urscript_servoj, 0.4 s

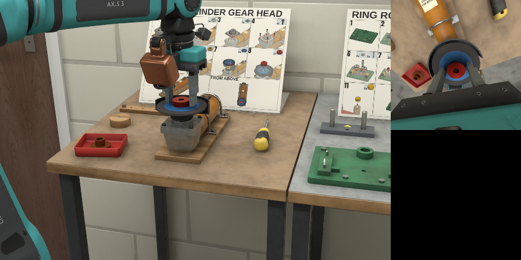R joints 39 -19 114 0 85 166, 372 -255 138, 0 0 -100, -43 -90 0, 51. Camera -780 -347 532, 92 5 -38, 4 -100 -3
servoj([0.6888, -0.3287, 1.9916, 0.0021, 1.4771, 2.8997])
rq_move(138)

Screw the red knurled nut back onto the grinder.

servoj([0.6876, -0.3278, 1.9893, 0.0010, 1.4810, 2.2897])
